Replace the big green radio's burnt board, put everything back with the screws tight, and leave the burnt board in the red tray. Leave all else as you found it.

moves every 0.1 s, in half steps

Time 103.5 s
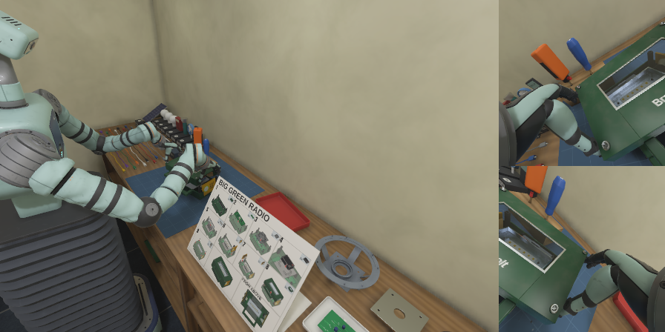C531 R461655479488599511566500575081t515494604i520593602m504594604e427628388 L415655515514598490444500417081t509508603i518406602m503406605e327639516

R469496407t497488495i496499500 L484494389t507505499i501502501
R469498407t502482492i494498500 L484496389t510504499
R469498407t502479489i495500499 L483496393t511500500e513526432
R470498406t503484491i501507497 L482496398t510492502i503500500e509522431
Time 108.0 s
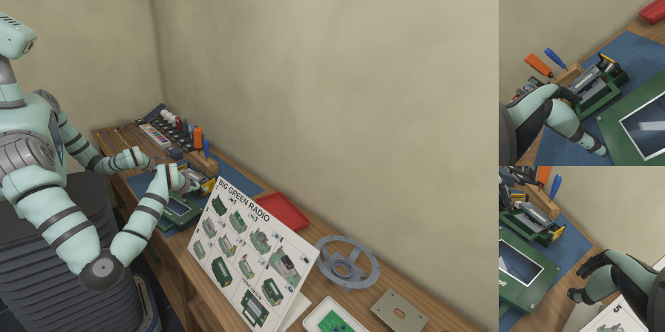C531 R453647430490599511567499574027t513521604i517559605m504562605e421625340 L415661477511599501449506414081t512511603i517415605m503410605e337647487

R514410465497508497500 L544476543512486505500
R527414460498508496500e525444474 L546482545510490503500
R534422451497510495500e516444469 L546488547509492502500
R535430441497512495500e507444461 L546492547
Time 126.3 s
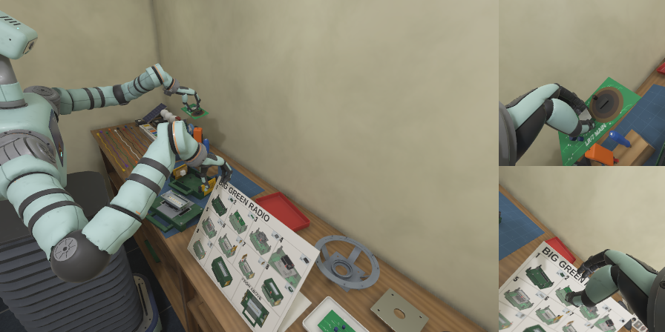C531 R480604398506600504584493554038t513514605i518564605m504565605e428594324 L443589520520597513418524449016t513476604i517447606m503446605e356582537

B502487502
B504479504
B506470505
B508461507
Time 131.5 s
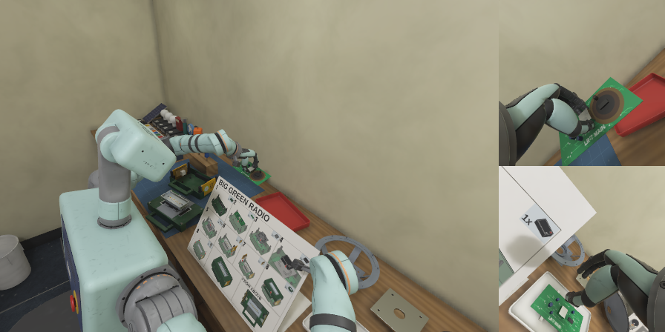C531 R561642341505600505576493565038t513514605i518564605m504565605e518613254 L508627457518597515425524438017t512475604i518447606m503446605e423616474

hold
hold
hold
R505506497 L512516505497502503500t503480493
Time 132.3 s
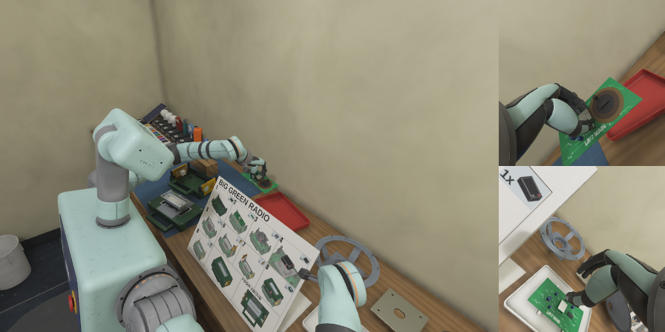C531 R565648337503600503577495564038t513514605i518564605m504565605e517615253 L519640458511599510420515442017t513475604i518447606m503446605e429621471

R524532475496500502500 L564578508492512509500
R525532477496502502500 L567580499492512509500
R524532478497502503500 L566578491495510509500
R522530477497502503500 L563572485495508506500
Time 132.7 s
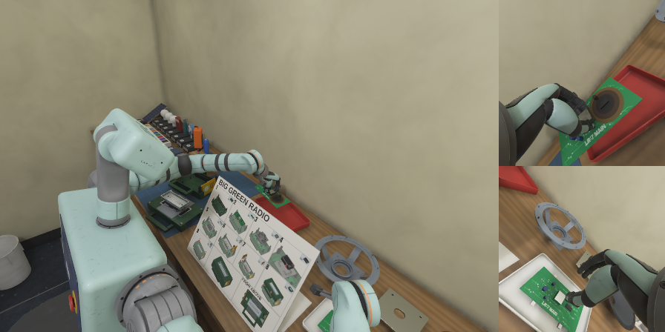C531 R571656332501600501577499564038t513514605i518564605m504565605e517619252 L533658457503600504415505448017t513475604i518447606m503446605e439629463

R520526480 L558564481496508505500
R513520485 L546550484497506503500
R507516492497500500500 L530538489499504502500
R501510496 L515524495
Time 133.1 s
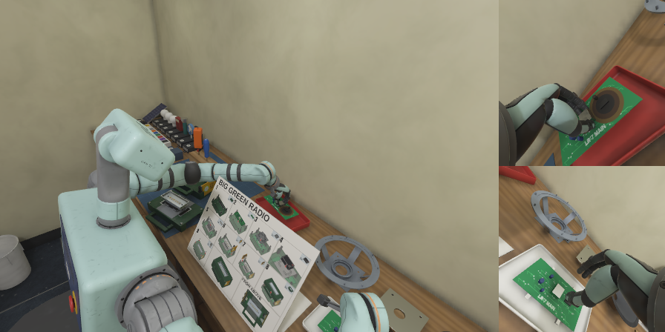C531 R575661329500600500577500563038t513514605i518564605m504565605e517622252 L543669454500600501413501451017t513476604i518447606m503446605e448633455

L501514498498500499500
R496498499
hold
L498496499
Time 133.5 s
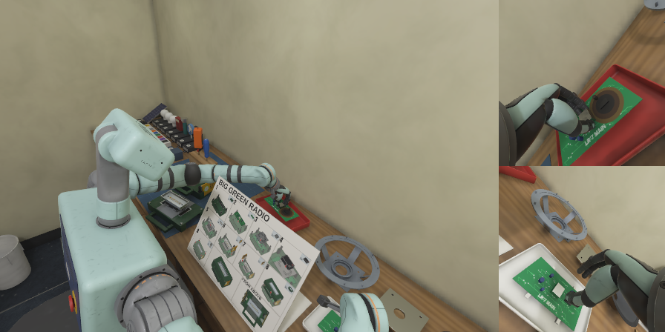C531 R575661329500600499578500563038t513514605i518564605m504565605e517622252 L543670454500600501413501451017t513476604i518447606m503446605e448634454

hold
L497498500
L496510499500502500500
L496526499
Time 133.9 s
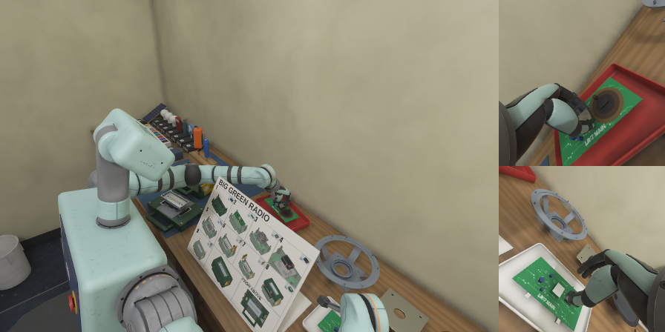C531 R575661329500600500578500563038t513514605i518564605m504565605e517622252 L543672454500600501412501452017t513475604i518447606m503446605e448635454

L497536500500502500500
L497538500500504500500
L496528499
L496514499
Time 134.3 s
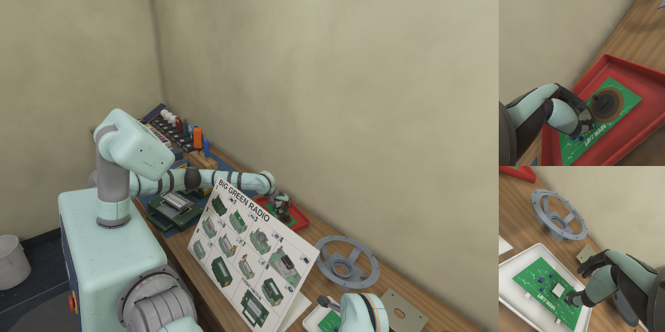C531 R575661329500600499578500563038t513514605i518564605m504565605e517622252 L543680454500600501411500454017t513476604i518447606m503446605e448638453

hold
L497498500
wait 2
L496498499t501485496i499511497m500506498
Lt500495499i500504499m500502499
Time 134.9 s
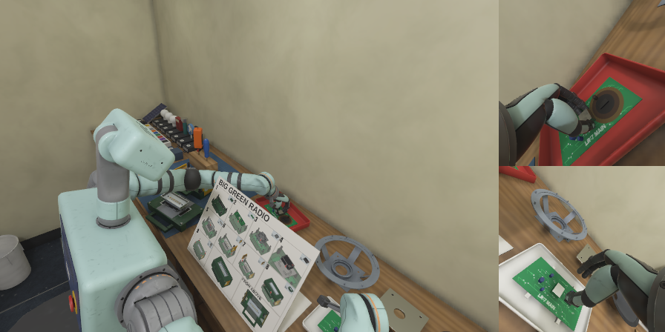C531 R575661329500600499578500563038t513514605i518564605m504565605e517622252 L543681454500600501411500454017t513476604i518447606m503446605e448639453

Lt500501500i500499500m500499500
Lt500501500
L497496500t500501500i500498500m500498500
L497492500t500502500i500498500m500497500
L497484500t500505500i500493500m500494500
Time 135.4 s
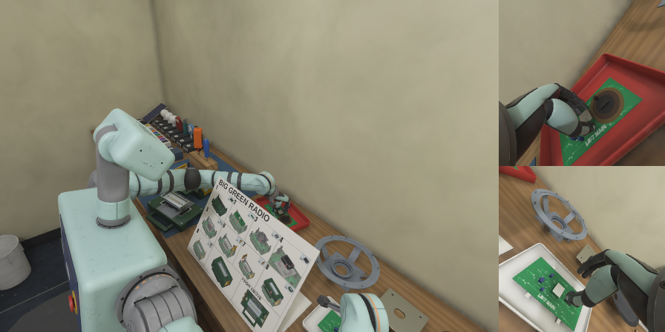C531 R575661329500600499578500563038t513514605i518564605m504565605e517622252 L543680454500600501411500454023t513479605i518444606m503443605e448639453

L497476500t500508500i500491500m500492500
L496462499
L496452499
L497452500
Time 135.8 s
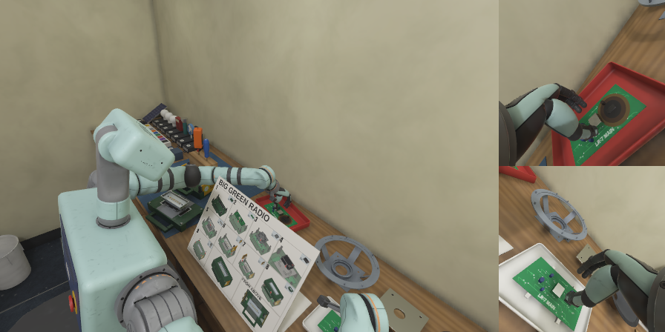C531 R575661329500600499578500563038t513514605i518564605m504565605e517622252 L543672454500600501411501454038t512486605i518435606m503436605e448636454

L497458500
L497470500
L497480500
hold
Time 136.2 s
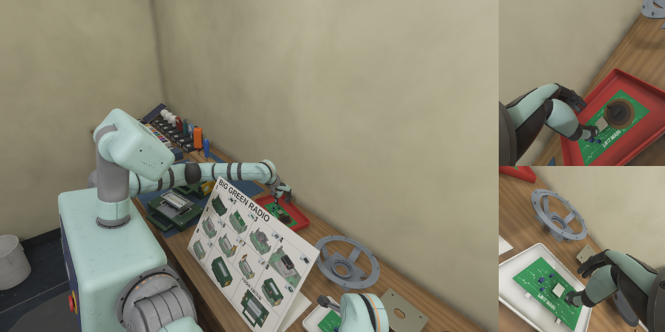C531 R575661329500600499578500563038t513514605i518564605m504565605e517622252 L543667454500600501411500454038t512486605i518435606m503436605e449633454

L497494500
L497496500
hold
R497500500
R496512502
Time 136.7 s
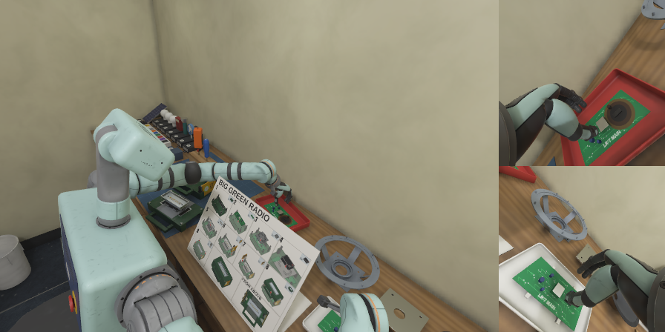C531 R575662329500600499578500563038t513514605i518564605m504565605e517622252 L543666454500600501411500454038t512486605i518435606m503436605e449633454

R496526502503502500500
R499540502
R499550502
R497550500
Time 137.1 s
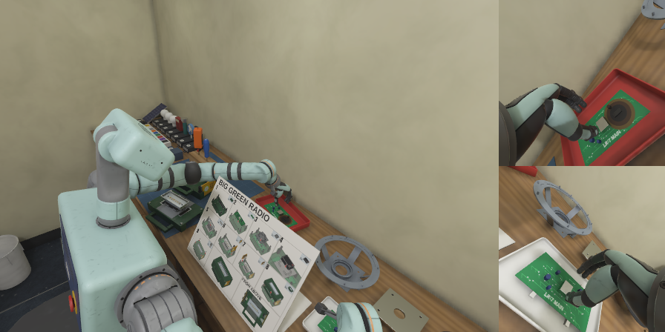C531 R575671329500600501578500562038t513514605i518564605m504565605e516627252 L543666454500600501411500454038t512486605i518435606m503436605e449633454

R496546499
R497532500
R497516500
hold
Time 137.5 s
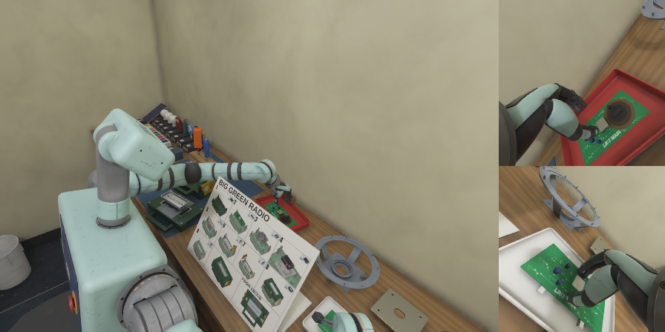C531 R575679329500600501578499563038t513514605i518564605m504565605e516632252 L543666454500600501411500454038t512486605i518435606m503436605e449633454

hold
hold
Rt500503500i500497500m500497500
Rt500506500i500495500m500495500
hold
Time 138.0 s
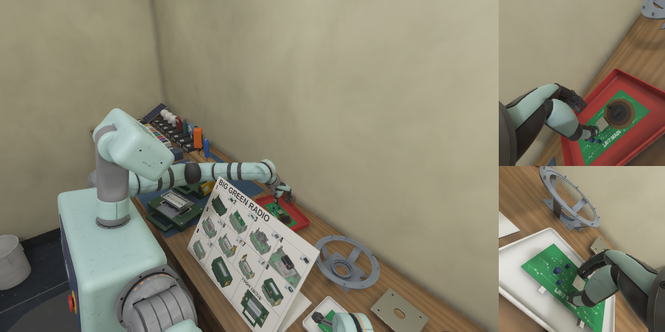C531 R575679329500600501578500563037t512514604i518564605m504563605e516632252 L543666454500600501411500454038t512486605i518435606m503436605e449633454

Ri500495500m500495500
Rt500505500i500495500m500495500
Rt500505500i500494500m500495500
Rt500505500i500494500m500495500
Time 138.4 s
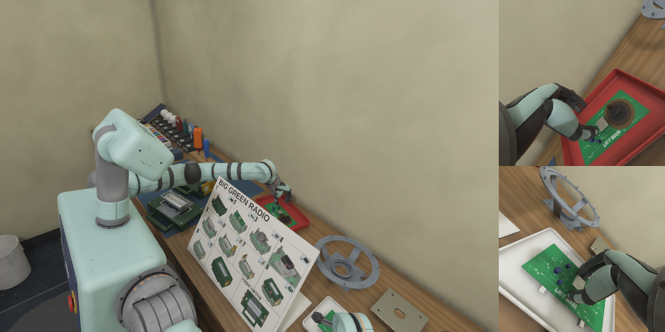C531 R575679329500600501578500563026t512518605i518557606m504556605e516632252 L543666454500600501411500454038t512486605i518435606m503436605e449633454

Rt500506500i500494500m500495500
Rt500506500i500499500m499500500
Rt500506500
Rt501505499i500495499m500498499
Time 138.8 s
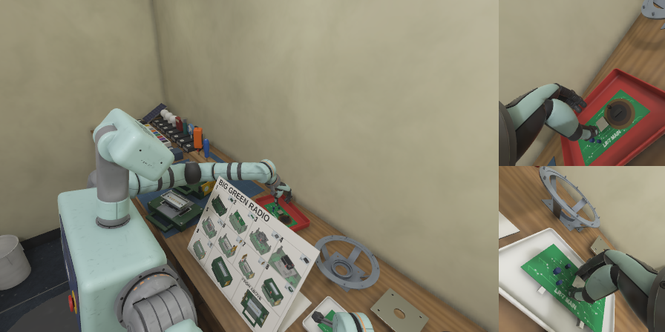C531 R575678329500600501578500563021t512522605i518555606m503555606e516632252 L543666454500600501411500454038t512486605i518435606m503436605e449633454

Rt501512496i500489497m500494498
Rt502519494i499485495m501491497
Rt502520493i499484494m500491497
Rt502521493
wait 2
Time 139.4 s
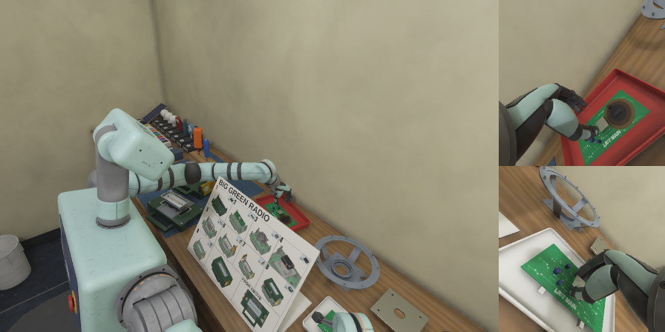C531 R575679329500600501578500563017t512523604i518552605m503553605e516632252 L543666454500600501411500454038t512486605i518435606m503436605e449633454

R496484499 L482484506501498498500e487492515
R497464500 L466468515503496497500
R496440502e507470501 L449454525502496494500
R493422505e507462501 L436446529502494494500
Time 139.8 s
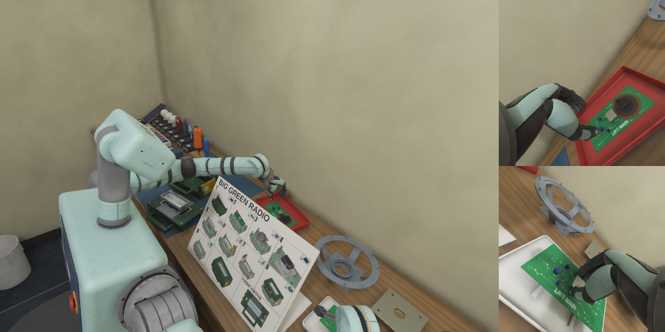C531 R575670330500600501578500563017t512523605i518552605m503553605e516628252 L535660458503600503413504451038t512486605i518435606m503436605e443631460

R489414516502500494500 L425440536502492494500
R484412531507500492500 L416440539504490493500
R480414541508500491500 L411448542504490493500
R480416548509500489500 L410452544504492495500
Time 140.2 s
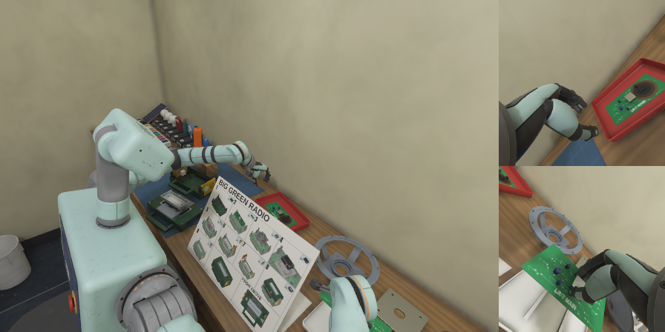C531 R572651337506600505578492562017t512523605i518552605m503553605e518619253 L518648467509599507417511446038t512486605i518435606m503436605e427628471

R483422557509500489500 L408456545504492495500
R486428562509498489500 L408458545502492494500
R493438557508498491500e517426536 L421464540501492496500
R501450548507500492500e527480533 L433470532503494497500
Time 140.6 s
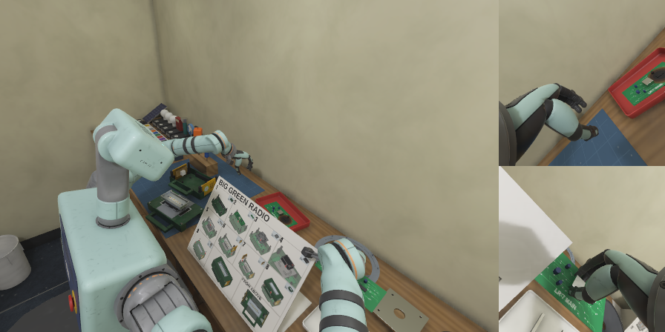C531 R571637350513599511577483562017t512523605i518552605m503553605e522603260 L500640476513599510421516441038t512486605i518435606m503436605e409623477

R506458545507502492500e541536538 L438472529503494497500
R512462560508500491500 L444472526503494497500
R517464572508498491500 L448476524503496497500
R514468570507498492500 L460480519
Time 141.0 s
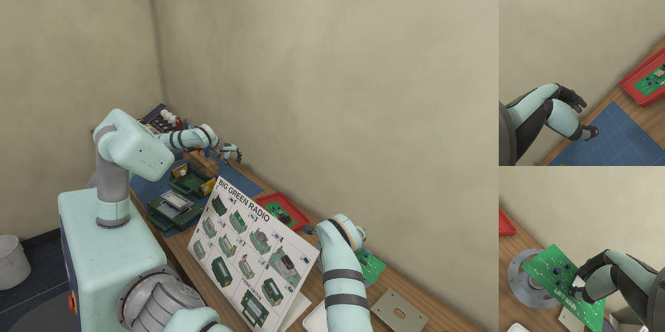C531 R574631362518597515576477561017t512523605i518552605m503553605e533613271 L490635481516598512423520439038t512486605i518435606m503436605e395620479

R510474556504500493500 L473488513500498500500
R507482538505500494500 L485492505
R504490520
R502494507
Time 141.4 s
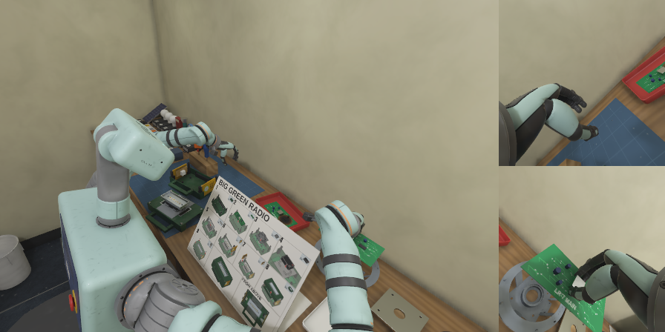C531 R576627372521596518575472561017t512523605i518552605m503553605e538617280 L486634483515598512424520439038t512486605i518435606m503436605e392618479

hold
hold
hold
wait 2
R500496497 L498498499
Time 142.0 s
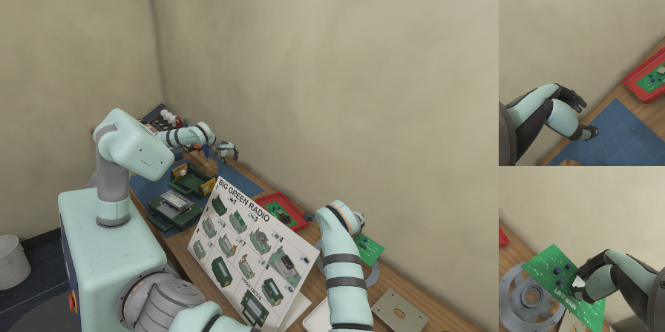C531 R576627372522596518574472561017t512523605i518552605m503553605e538618281 L486634483515598512424520439038t512486605i518435606m503436605e392618479

hold
hold
Rt501521493m501493497 L498496499
hold
L498496499
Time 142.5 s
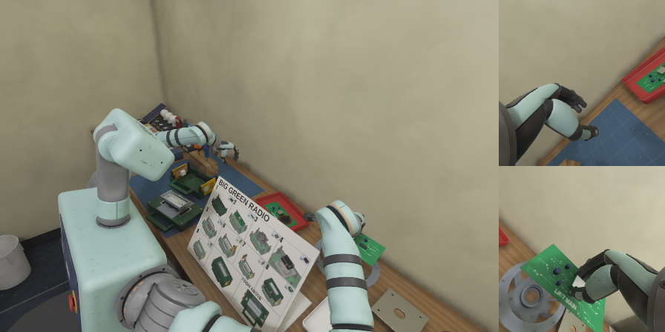C531 R576627372522596518574472561017t512523605i518552605m503553605e538618280 L487634483515598512424520439038t512486605i518435606m503436605e392618479

R497488497e499492502 L497488497501500498500e501490498
R495474496501500498500e496474499 L497474497e498474496
R495458496e493462499 L495460496e498462493
R495450496e495456503 L494450498e501456490
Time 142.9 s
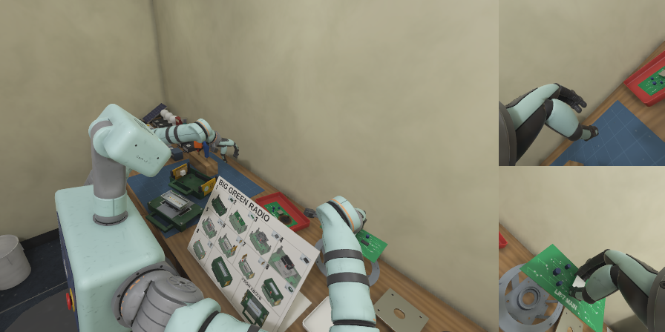C531 R576622371522596518574471560017t512523605i518552605m504553605e537612280 L487629482516598513424520439038t512486605i518435606m503436605e391613478

R495446496e495454506 L496446499e501454490
R497452497e495460506 L498454499e501458490
R500458500e495462506 L498458499e501460490
R500458500e495460506 L498458499e501460490
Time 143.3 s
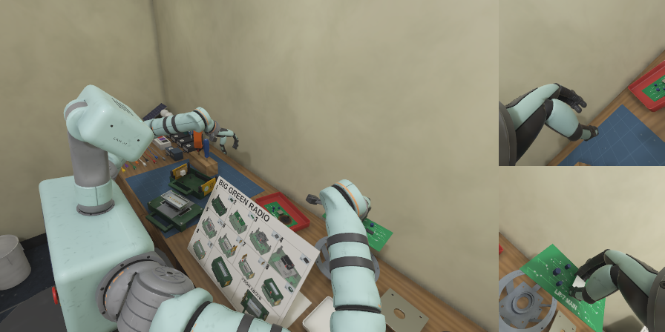C531 R576612371522596518574471560017t512523605i518552605m504553605e535602280 L486620482516598513424520439038t512486605i518435606m503436605e391602476

R498458499e495462506 L498458499e501460490
R497458500e493460505 L498458499501500498500e501460490
R497456500e493458505 L498456499e501458490
R498454499e495458506 L497456500e502458491
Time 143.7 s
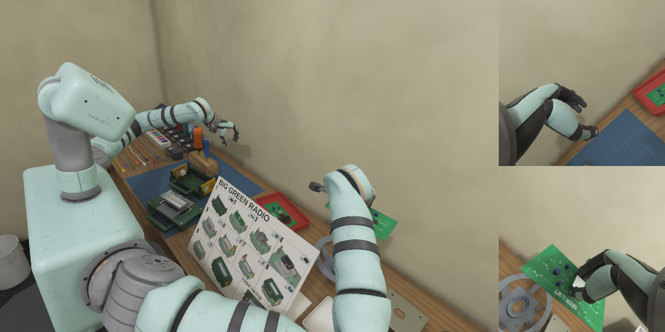C531 R576602371522596518574471560017t512523605i518552605m504553605e533592280 L486609482516598513424521439038t512486605i518435606m503436605e390592474

R498458499e495462506 L499458502e502460491
R498458499e495462506 L500458500e504460493
R500460500e495462506 L498460499e504462493
R499462502e496462507 L498462499e504464493
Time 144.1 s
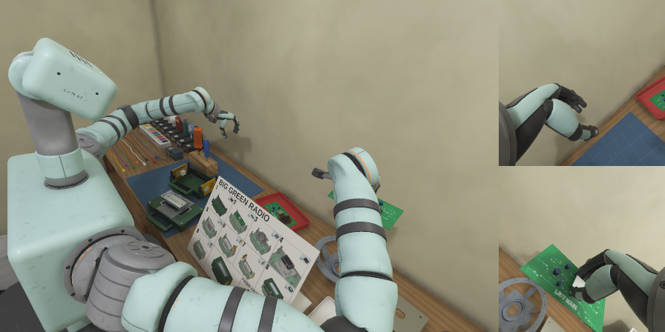C531 R576594371522596518574471560017t512523605i518552605m504553605e532583281 L486600482516598513424521439038t512486605i518435606m503436605e390583472

R497464500e496462505 L498466499499500502500e504464493
R498474499e496470505 L497476500e502470494
Re499484504
L500496500
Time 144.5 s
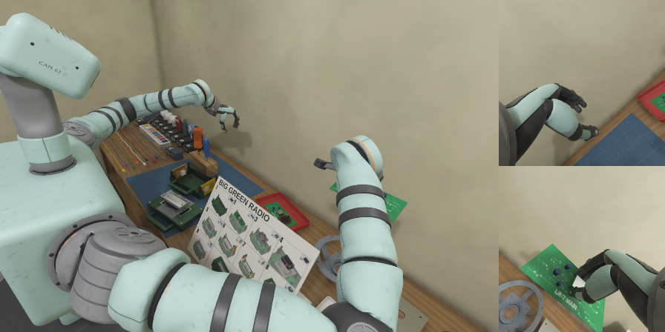C531 R576589371522596518574471560017t511523605i518552605m504553605e531577281 L486596483515598513424520439038t512486605i518435606m503436605e390577471

hold
hold
hold
R496494499t503521493i499486495
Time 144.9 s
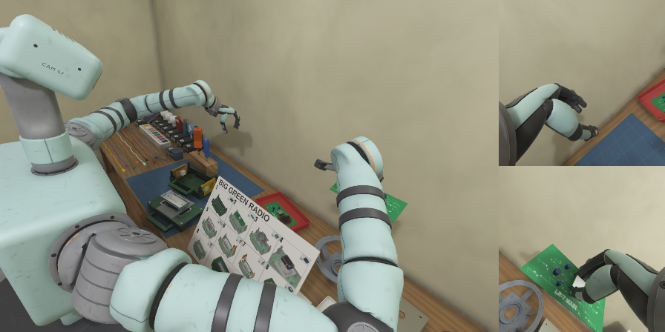C531 R577589372522596518574471560017t511523605i518552605m504553605e531577281 L487596483515598512423520439038t512486605i518435606m503436605e390577471

B499503500
B498509499
B497518497
R490492505498500499500 L490498505 B496527496
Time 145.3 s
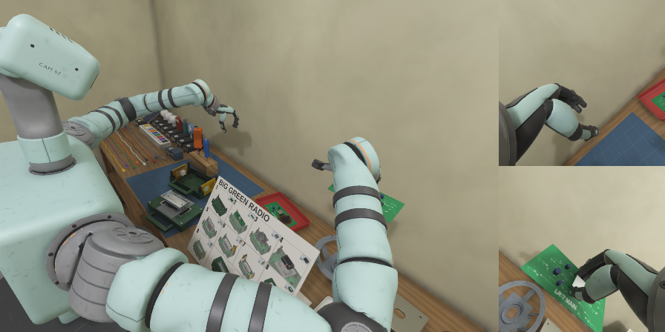C531 R575590372522596519575471560017t512523605i518552605m504553605e528577283 L485596484515598513423520439038t512486605i518435606m503436605e387577474

B494535495
B492543494
B491550493
B490555492
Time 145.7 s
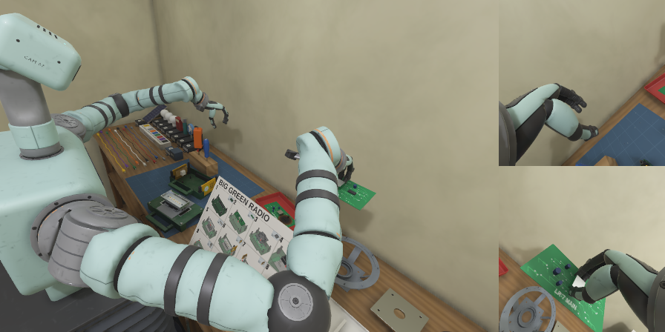C531 R560589383523596517576471559017t512523605i518552605m504553605e513577293 L473596496516598512422520440038t512486605i518435606m503436605e375577486

B490559491
B489563491
B488567491
B488568490
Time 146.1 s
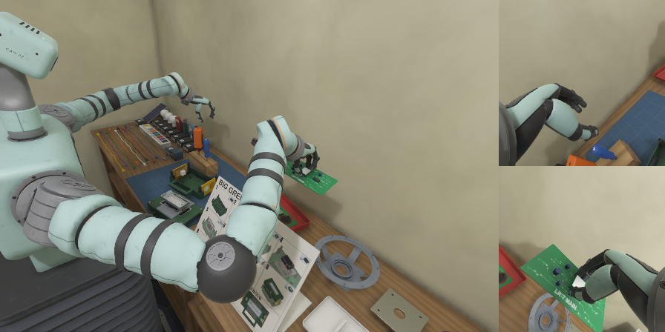C531 R540589397523596517577471557017t512523605i518552605m504553605e490577309 L456596512516598512421520443038t512486605i518435606m503436605e359577506

B489568490
B489567490
B489565491
B489561491
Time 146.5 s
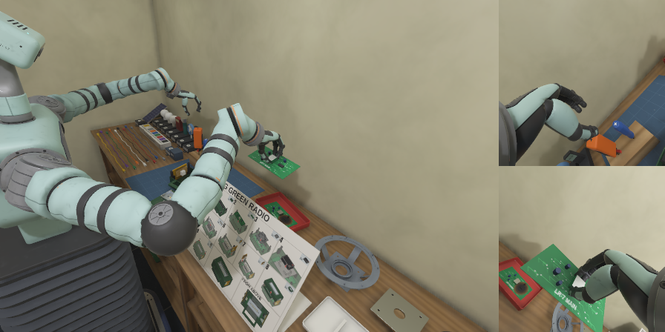C531 R519589414524596516579471554017t512523605i518552605m504553605e467577326 L438596532517598511419520445038t512486605i518435606m503436605e341577527

B490558492
B491552493
B492546493
B493539494
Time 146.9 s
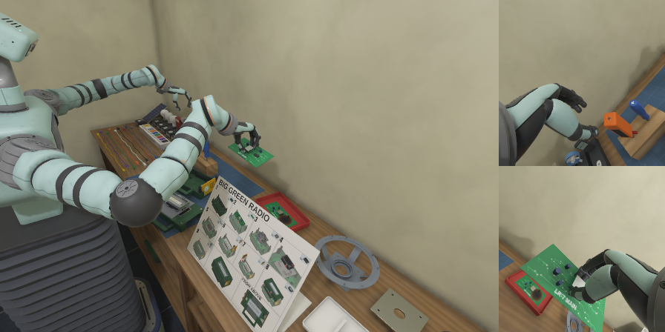C531 R502589427524596515580471553017t512523605i518552605m504553605e449577341 L425596547517598511418520447038t512486605i518435606m503436605e328577544

B494531496
B496523497
B498514498
B499506499
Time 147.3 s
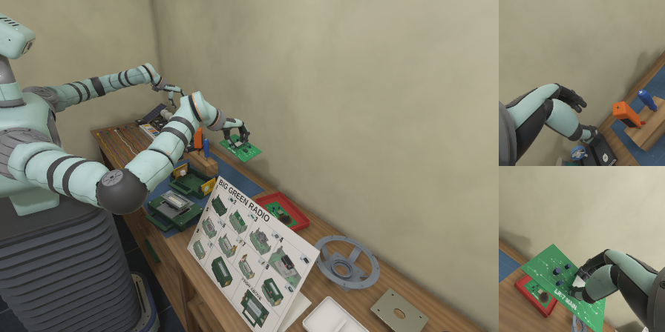C531 R495589433525596515581471552017t512523605i518552605m504553605e441577347 L419596554517598510417520448038t512486605i518435606m503436605e322577552

hold
hold
hold
hold
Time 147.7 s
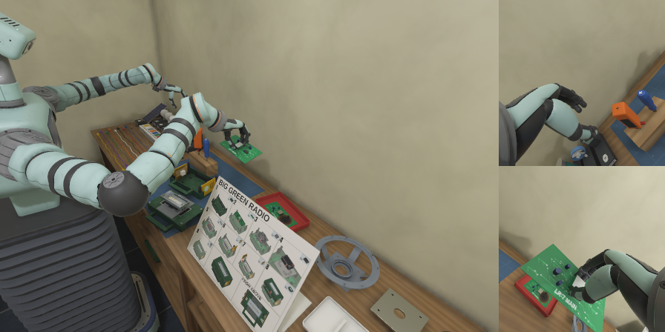C531 R496589432524596515581471552017t512523605i518552605m504553605e440577348 L419596553517598511417520448038t512486605i518435606m503436605e322577553

hold
hold
hold
hold
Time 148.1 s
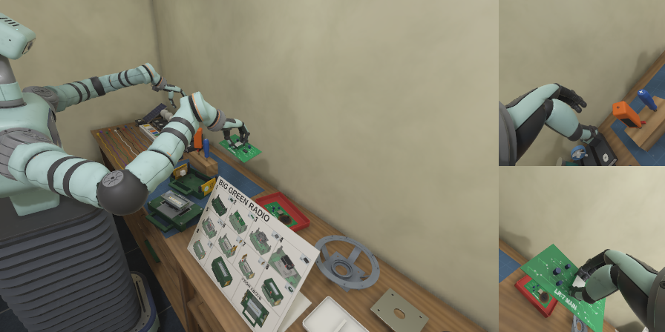C531 R495589433524596515581471552017t512523605i518552605m504553605e440577348 L419596554517598511417520448038t512486605i518435606m503436605e322577553

R488506511500498503500 L494506492500498500500
R477516527502496504500 L486518485499496502500
R465524544500494506500 L480528480497494503500
R456532554501492508500 L477534475497494503500
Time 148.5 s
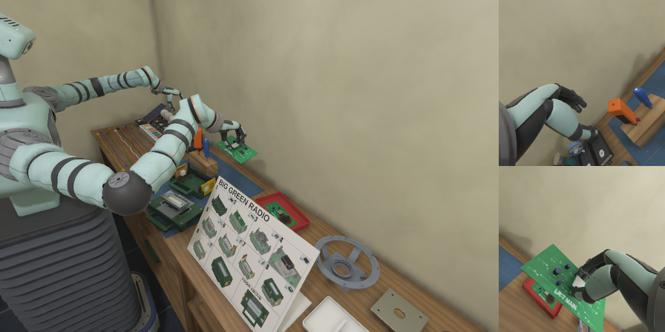C531 R491593438521596516580474554017t512523605i518552605m504553605e442579351 L417600551515598510418519445038t512486605i518435606m503436605e320578553

R451538563502492510500 L475542471497494503500
R447542568502492513500 L472544468497492503500
R447544568502490513500 L472546465496492505500
R447544568502490513500 L472546465496492505500
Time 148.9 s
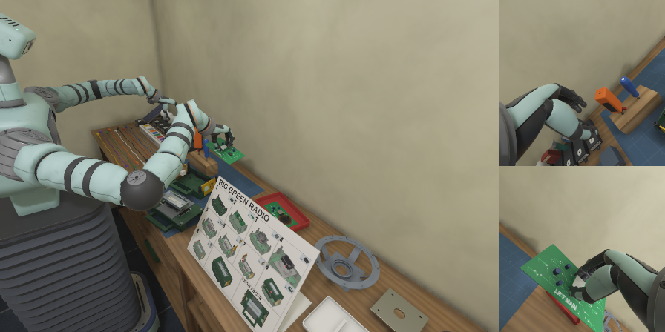C531 R480603453511598518578480559017t512523605i518552605m504553605e444584360 L411610544513599509421516441038t512486605i518435606m503436605e318582553

R448546566501490511500 L473546467495492503500
R448550564502490510500 L472546468496492505500
R448552564504490511500 L472546468496492505500
R448552564502490513500 L472546465496492505500
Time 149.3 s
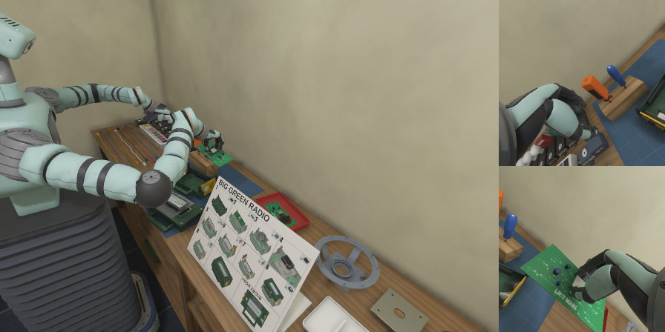C531 R469614468501598520575486564017t512523605i518552605m504553605e445592372 L405621537509599507425512435038t512486605i518435606m503436605e317586553

R448552561502490513500 L472544465497492503500
R448554561504490511500 L473544467497492503500
R449556562504490511500 L473546467496490505500
R452556559501490511500 L472546465496490505500
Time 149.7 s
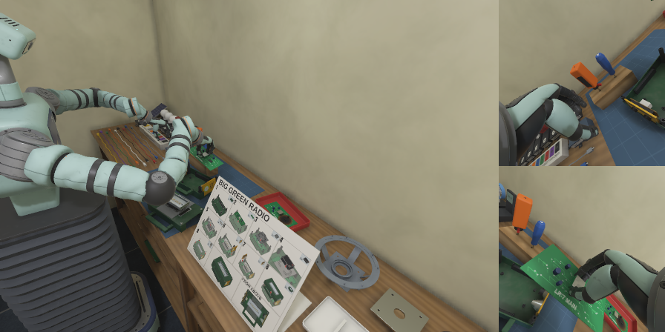C531 R458627483491597521571492570017t512523605i518552605m504553605e443600383 L400632530506600505429508430038t512486605i518435606m503436605e317591552

R452558556501490511500 L473544467496492505500
R452560556504490511500 L475546465496492505500
R451562558504490511500 L473546467497492503500
R453560558504492511500 L473544467497492503500
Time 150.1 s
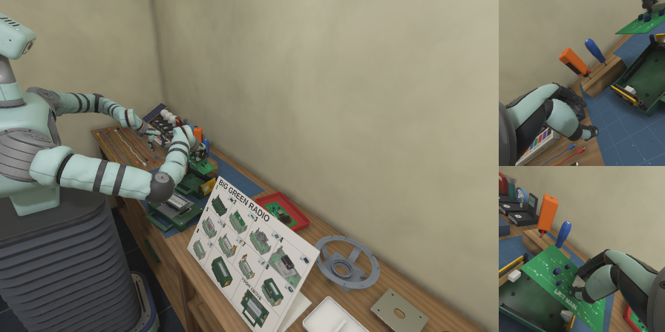C531 R447641496480596521566497575017t512523605i518552605m504553605e438608395 L394643523504600503434505425038t512486605i518435606m503436605e317598550

R457558553502492510500 L475542468496492505500
R462554544503492508500 L476540469496492505500
R478550526503496505500 L481530476497494503500
R492542506502500504500 L486522480499496502500
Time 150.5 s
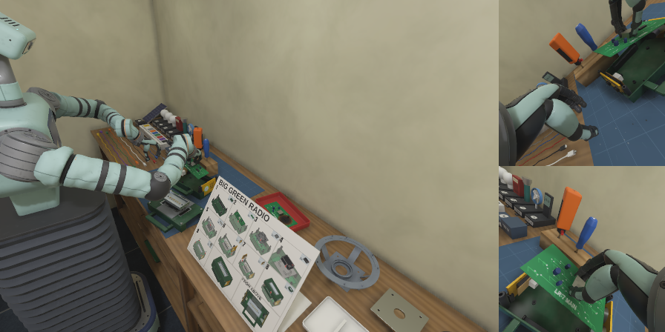C531 R439654506473594521562500578017t512523605i518552605m504553605e432614404 L389652517501600500438501422038t512486605i518435606m503436605e318604548

R498528499503500503500 L490512487499496502500
R501514496 L495504490
hold
hold
